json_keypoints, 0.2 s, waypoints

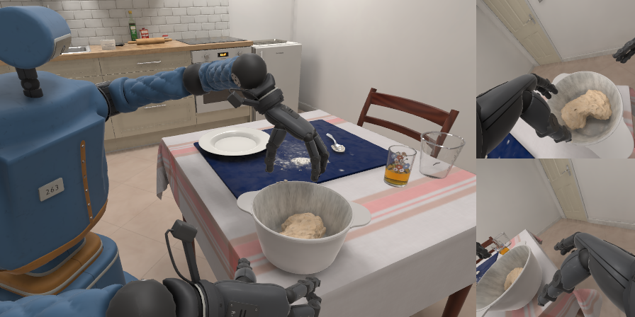R 800 -174 103, 0 89 -46, 99 -6 -11, 96, tips 17 -9 123, 29 103 125, 6 103 125, -18 103 121. L 775 59 169, 1 -8 -100, -100 2 -1, 80, tips 16 2 124, 28 -95 125, 6 -95 125, -17 -95 121. Camera 874 -521 481, -32 84 -44, 94 34 -2
{"right": {"points": [800.1, -280.4, 157.6, 742.8, -170.4, 109.0, 857.6, -176.9, 96.6], "thumb": [16.9, -9.1, 123.1], "index": [28.7, 102.7, 124.6], "middle": [5.6, 103.4, 124.6], "ring": [-17.6, 102.8, 121.1]}, "left": {"points": [773.9, 69.2, 288.6, 725.1, 60.2, 168.3, 825.5, 58.0, 169.6], "thumb": [16.5, 2.1, 123.8], "index": [27.9, -94.5, 124.9], "middle": [5.6, -95.1, 124.9], "ring": [-16.9, -95.3, 121.2]}}

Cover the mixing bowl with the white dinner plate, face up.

{"right": {"points": [799.8, -280.5, 158.0, 742.6, -170.5, 109.4, 857.4, -177.0, 97.0], "thumb": [17.0, -9.4, 123.2], "index": [28.9, 102.7, 124.7], "ring": [-18.0, 102.8, 121.1]}, "left": {"points": [751.9, 117.1, 296.3, 699.1, 92.2, 180.0, 799.0, 103.5, 175.8], "thumb": [16.5, 2.0, 123.9], "index": [27.6, -94.5, 124.9], "ring": [-17.0, -95.5, 121.2]}}
